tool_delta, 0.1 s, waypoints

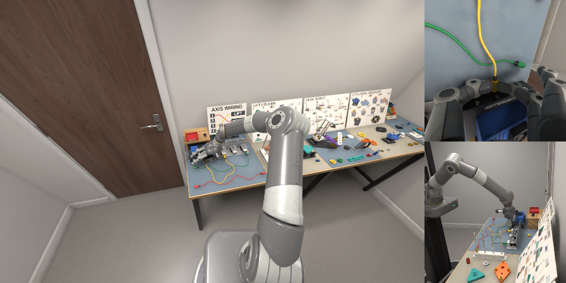R -47 781 596, -43 90 -8, -87 -44 -21, 5, tips 0 -16 159, 30 95 176, 0 13 161, -30 95 176. Camera 1654, 0 71 71, 100 0 0

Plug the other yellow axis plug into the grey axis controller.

R500500500500500500495t500503498i500500500m500494497r500500500
